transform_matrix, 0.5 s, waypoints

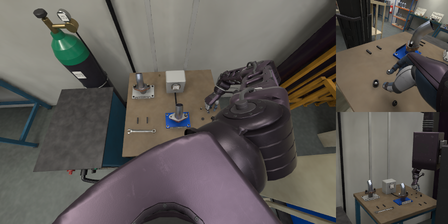R 224 -420 57, -44 7 -89, 16 99 0, 15, tips 13 20 105, 13 59 106, 6 37 62, -9 34 55, -18 33 50. Base. Head -32 66. Camera 101 -36 735, 35 -21 -91, -53 -85 0
matrix: -0.882 0.164 -0.442 0.224 0.146 0.986 0.075 -0.420 0.449 0.001 -0.894 0.057; gripper: 0.015; thumb: 0.013 0.020 0.105; index: 0.013 0.059 0.106; middle: 0.006 0.037 0.062; ring: -0.009 0.034 0.055; little: -0.018 0.033 0.050
base: 0.000 0.000 0.000
head: -0.560 1.151

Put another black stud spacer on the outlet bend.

matrix: -0.891 0.113 -0.439 0.193 0.102 0.994 0.049 -0.422 0.442 -0.001 -0.897 0.016; little: -0.017 0.033 0.050
head: -0.558 1.150
